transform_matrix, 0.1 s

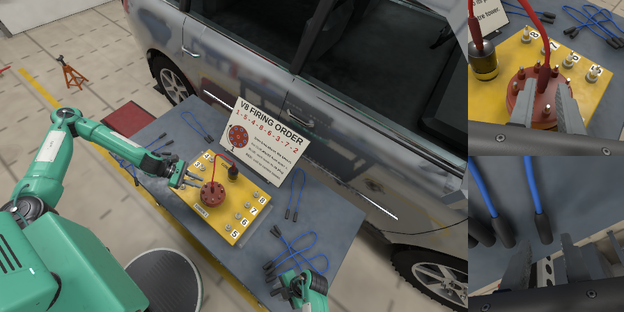R 440 -468 45, -31 17 -93, -46 -89 -1, 32. L 528 44 188, 44 -77 -46, -87 -49 -1, 22. Base. Camera 305 -279 1023, 43 30 -85, 64 -76 6
right matrix: 0.829 -0.462 -0.315 0.440 -0.428 -0.887 0.174 -0.468 -0.359 -0.009 -0.933 0.045; gripper: 0.032
left matrix: 0.218 -0.871 0.441 0.528 -0.404 -0.492 -0.772 0.044 0.889 -0.010 -0.458 0.188; gripper: 0.022
base: 0.000 0.000 0.000

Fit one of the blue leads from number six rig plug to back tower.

right matrix: 0.839 -0.454 -0.300 0.438 -0.427 -0.891 0.155 -0.467 -0.338 -0.002 -0.941 0.025
left matrix: 0.218 -0.871 0.441 0.528 -0.402 -0.491 -0.773 0.044 0.889 -0.009 -0.457 0.188
